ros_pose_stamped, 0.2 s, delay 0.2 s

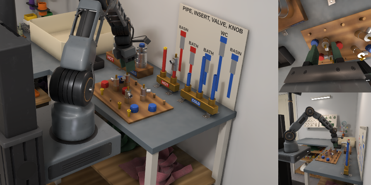R 486 272 867, 20 -2 -98, -14 -99 -1, 39. Base. Camera -546 -1057 1667, 56 67 -48, 79 -62 5
pose: {position: {x: 0.4862, y: 0.2722, z: 0.8670}, orientation: {x: 0.992, y: -0.072, z: 0.102, w: 0.005}}
gripper: {position: 0.0389}
base: {forward: 0.0000, left: 0.0000, turn_left: 0.000}

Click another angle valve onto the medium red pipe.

pose: {position: {x: 0.4860, y: 0.2722, z: 0.8580}, orientation: {x: 0.992, y: -0.070, z: 0.102, w: 0.004}}
